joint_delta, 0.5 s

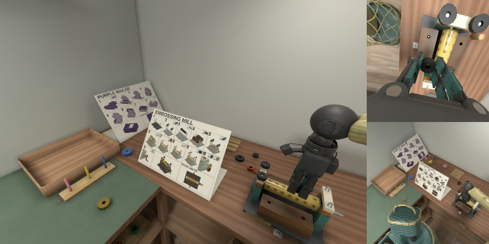R joints 119 39 73 118 111 81 -11, 614 -68 185, 0 1 -100, 100 -9 0, 30. Torso joints 595. Base. Camera 126 49 598, 74 48 -47, 55 -84 0

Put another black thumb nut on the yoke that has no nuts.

R487562492423483546330490 B500500500
